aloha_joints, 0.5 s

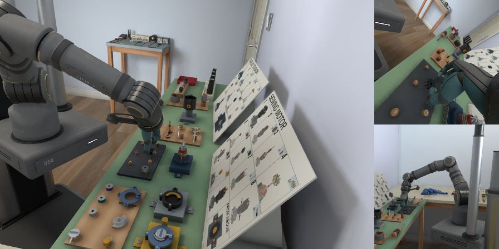R joints 43 42 59 98 1 64 -100, 435 112 23, 0 0 -100, -35 94 0, 18, tips 14 18 91, 14 60 92, 6 37 62. Torso joints 327. Base. Camera 813 -361 411, -44 78 -45, 84 53 9
[0.743, 0.738, 1.038, 1.706, 0.018, 1.121, -1.741, 0.22, 0.014, 0.018, 0.091, 0.014, 0.060, 0.092, 0.006, 0.037, 0.062, 0.327, 0.000, 0.000, 0.000]

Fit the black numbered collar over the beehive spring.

[0.734, 0.763, 1.019, 1.726, 0.004, 1.083, -1.751, 0.22, 0.014, 0.018, 0.091, 0.014, 0.060, 0.092, 0.006, 0.037, 0.063, 0.327, 0.000, 0.000, 0.000]
